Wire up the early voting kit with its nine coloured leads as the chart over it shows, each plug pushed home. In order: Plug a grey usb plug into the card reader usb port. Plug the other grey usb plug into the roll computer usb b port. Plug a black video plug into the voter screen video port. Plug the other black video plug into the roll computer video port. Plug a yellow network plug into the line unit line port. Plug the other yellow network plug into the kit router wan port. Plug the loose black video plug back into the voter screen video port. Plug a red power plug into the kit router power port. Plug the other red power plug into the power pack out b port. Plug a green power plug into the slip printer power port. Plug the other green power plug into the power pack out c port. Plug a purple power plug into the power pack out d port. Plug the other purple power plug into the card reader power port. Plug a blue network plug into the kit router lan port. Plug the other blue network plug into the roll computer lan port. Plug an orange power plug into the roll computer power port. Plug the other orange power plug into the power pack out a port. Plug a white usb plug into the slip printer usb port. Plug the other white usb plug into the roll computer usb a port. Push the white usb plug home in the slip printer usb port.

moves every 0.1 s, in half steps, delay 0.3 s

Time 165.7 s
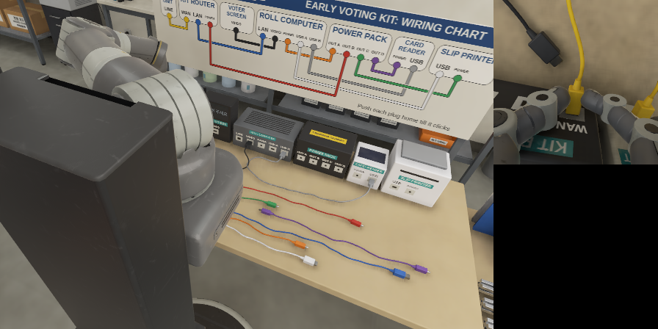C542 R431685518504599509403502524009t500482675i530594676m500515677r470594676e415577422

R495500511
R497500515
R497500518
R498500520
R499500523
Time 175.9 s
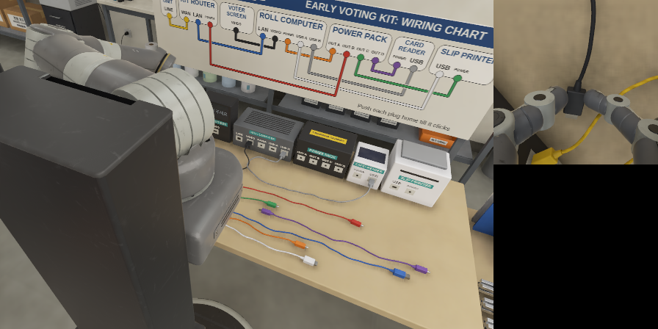C542 R438686497500600504418502443016t500480676i530598675m500518677r470598675e403577411

R551480465502540501500
R554494464503552499500
R554498464503556499500
R552498463504558501500
R554498464506558499500e496488495
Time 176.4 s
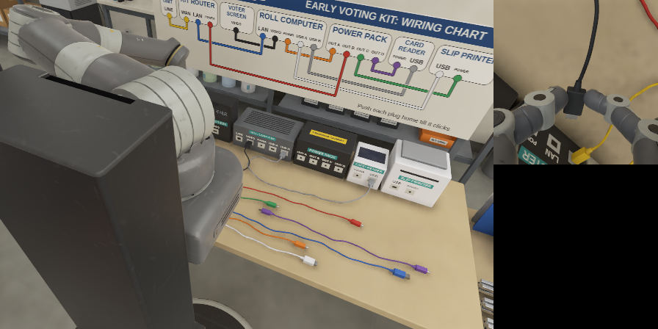C542 R451676488500600505407502464016t500480676i530598675m500518677r470598675e400568409

R552502470504552498500
R547508481502544497500
R541520504501532498500
R533534530500516500500
R526536547e534540536
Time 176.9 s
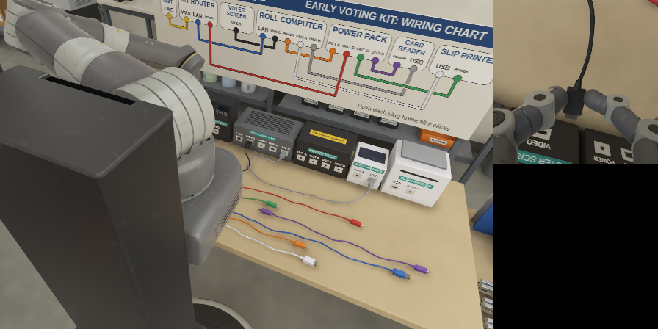C542 R467676479505599509402503521016t500480676i530598675m500518677r470598675e401564410

R523530548
R517518539
R512508528
R507502517
hold
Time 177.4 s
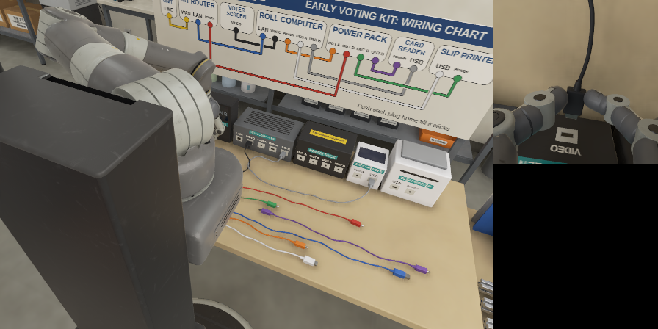C542 R474684488506600508404504528016t500480676i530598675m500518677r470598675e408571417

R500500500
hold
hold
R502500501
R504500505
